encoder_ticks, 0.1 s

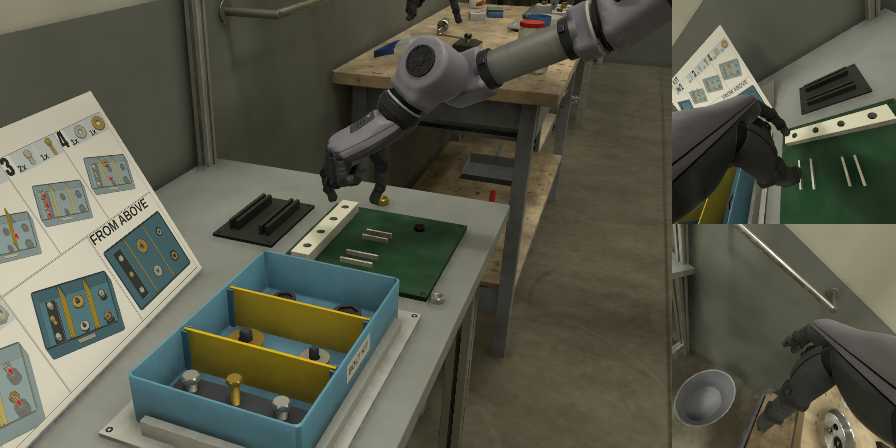R joints -13 0 127 0 -77 0, 390 -270 242, 0 0 -100, 100 0 0, 96, tips 15 -12 123, 26 105 124, 5 106 125, -16 106 122, -40 102 103. L joints -34 35 99 1 -33 49, 293 489 101, 1 1 -100, -93 -37 -1, 31, tips 15 -15 124, 23 -77 125, 5 -44 74, -11 -40 66, -27 -37 59. Torso joints 726. Base. Camera -52 1372 513, 35 -83 -44, -92 -39 0
1899,2044,3497,2043,1171,2047,96,15,-12,123,26,105,124,5,106,125,-16,106,122,-40,102,103,1658,2447,3170,2057,1676,2611,31,15,-15,124,23,-77,125,5,-44,74,-11,-40,66,-27,-37,59,726,0,0,2048

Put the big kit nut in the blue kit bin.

1899,2046,3497,2045,1170,2049,96,15,-12,123,26,105,124,5,106,125,-16,106,122,-40,102,103,1678,2354,3235,2099,1637,2406,22,15,-21,124,23,-72,125,5,-44,74,-12,-40,65,-27,-38,59,726,0,0,2048
